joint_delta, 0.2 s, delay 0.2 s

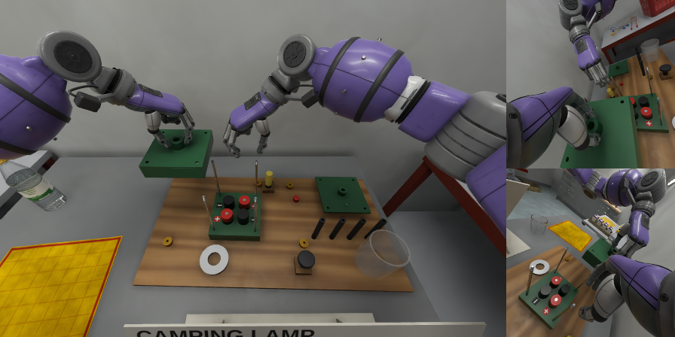R joints 110 23 -79 74 109 -72 -52, 542 12 960, -1 0 -100, -14 99 0, 40, tips 15 19 125, 24 75 125, 6 74 125, -10 40 66. L joints 91 51 -49 97 88 -76 -22, 546 183 986, 0 0 -100, -51 86 0, 23, tips 16 -27 124, 24 -66 125, 6 -64 125, -10 -43 56. Torso joints 407. Base. Head 0 47. Camera 174 0 1287, 68 0 -73, 0 -100 0

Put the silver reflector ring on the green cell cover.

R471588480542399629690500t500499500i500501500m500500500r500500500 L551445469631455473694486t501484496i499508498m500507497r500501500 B500500500
